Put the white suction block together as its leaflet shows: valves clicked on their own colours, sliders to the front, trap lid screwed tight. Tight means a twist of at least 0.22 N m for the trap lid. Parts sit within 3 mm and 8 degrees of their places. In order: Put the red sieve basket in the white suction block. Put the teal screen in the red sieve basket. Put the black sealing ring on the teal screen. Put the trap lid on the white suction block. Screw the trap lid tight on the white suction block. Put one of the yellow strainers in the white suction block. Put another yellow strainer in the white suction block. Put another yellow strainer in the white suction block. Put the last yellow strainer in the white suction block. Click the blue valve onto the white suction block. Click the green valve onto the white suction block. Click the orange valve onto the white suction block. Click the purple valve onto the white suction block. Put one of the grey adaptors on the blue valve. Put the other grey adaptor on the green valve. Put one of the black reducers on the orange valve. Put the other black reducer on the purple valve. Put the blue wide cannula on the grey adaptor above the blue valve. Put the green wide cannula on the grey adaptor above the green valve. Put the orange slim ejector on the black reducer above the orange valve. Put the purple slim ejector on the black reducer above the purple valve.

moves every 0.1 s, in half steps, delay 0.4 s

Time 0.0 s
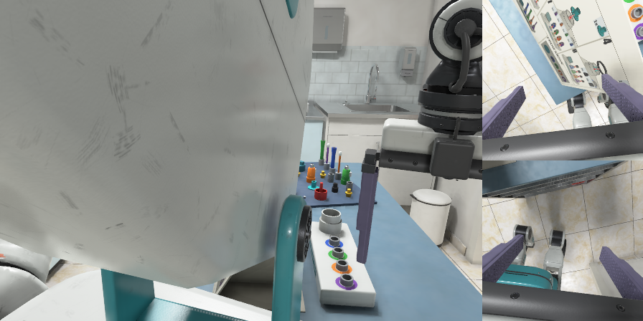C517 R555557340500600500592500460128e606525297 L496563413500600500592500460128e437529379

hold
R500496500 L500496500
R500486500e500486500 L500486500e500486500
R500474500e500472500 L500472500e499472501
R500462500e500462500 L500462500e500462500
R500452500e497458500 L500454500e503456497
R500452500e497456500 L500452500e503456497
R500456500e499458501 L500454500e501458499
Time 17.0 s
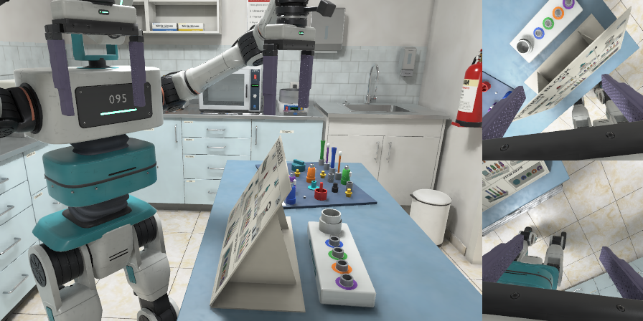C517 R436521406500600500434500425128e378488371 L524526439500600500434500425128e511492503

R501500501 B502500475
L501500501 B501500480
B501500486
R501500501 B500500491
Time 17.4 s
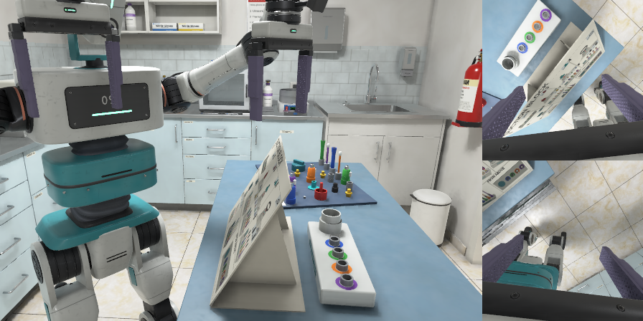C517 R427521401500600500426500433128e366488373 L519526424500600500426500433128e512492490

hold
L501500501
hold
hold
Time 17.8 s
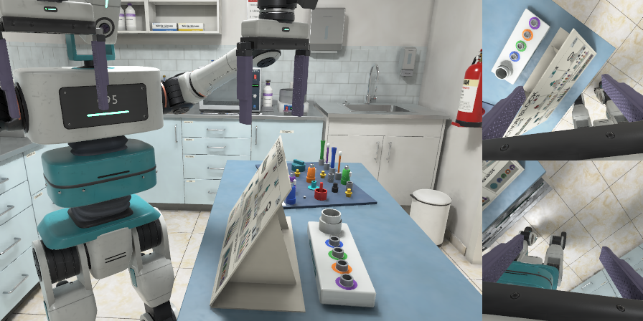C517 R423521399500600500422500437128e361488374 L515526417500600500422500437128e513492484

hold
L513510520500492500460e512496527
L527520543500484500460e520490557
L541530565500478500460e525490583
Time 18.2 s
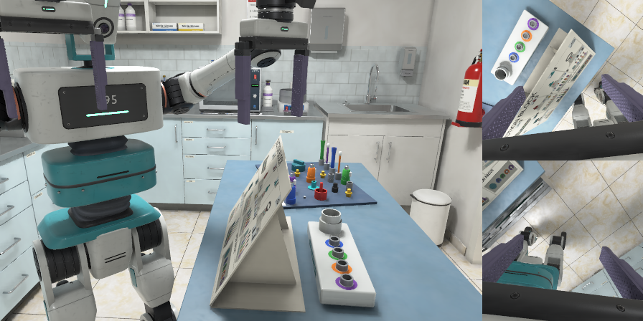C517 R423521399500600500422500438128e361488374 L515526417500600500422500438128e513492484

L549536580500472500500e530506592
L553540587500468503500e533522592
L555542588501468501460
L555542588500470500460
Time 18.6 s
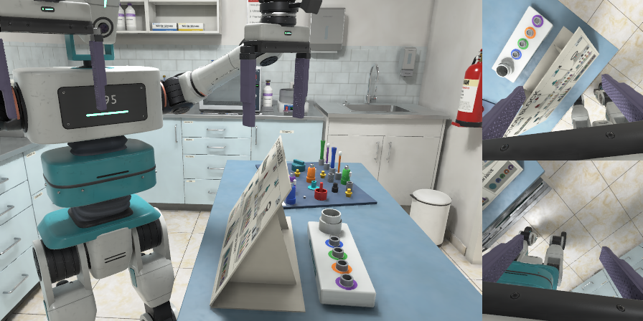C517 R423521399500600500422500438128e361488374 L519529423500600500427500432128e516490495

L553540587500470500461
L553540587503468500500
L553542587503468500500
L552542588501470501500
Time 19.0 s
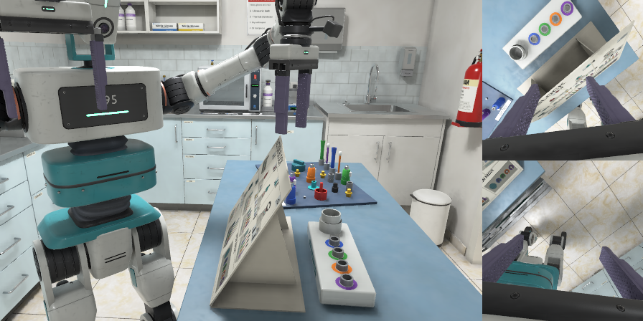C517 R423521399500600500422500438128e361488374 L531538442500600500445500416057e523497516

L553540590500468500500
L550540590501468499500e489534570
L550542590503468500500
L549540588500470500500
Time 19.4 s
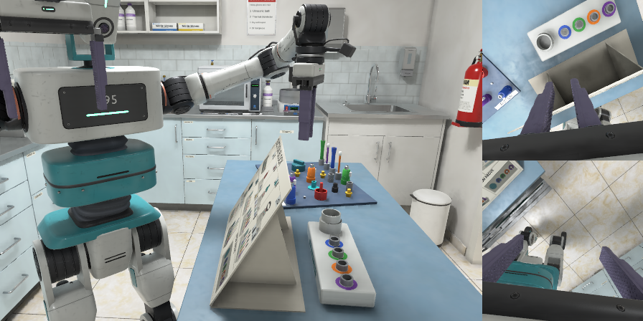C517 R423521399500600500422500438128e361488374 L542547462500600500467500406028e524506533

L549542591500470500500
L546540591501468499500
L545540592503468500500
L540540594501468499500
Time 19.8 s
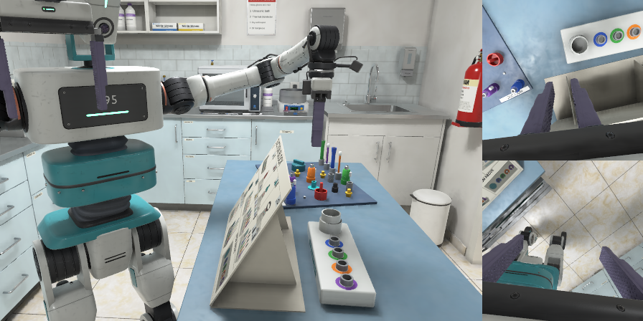C517 R422521399500600500422500438128e361488374 L553556481500600500490500400028e521515547

L534542596501468499500
L526542599500468500500
L519540597500470500500
L512538581501476499500
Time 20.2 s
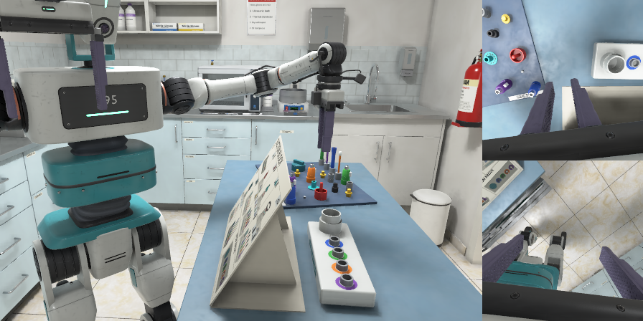C517 R423521399500600500422500438128e361488374 L563566502499600500514500401028e517523558

L509536563501482499500
L507534540501488499500e485522514
L505532520501492499500
L501520507
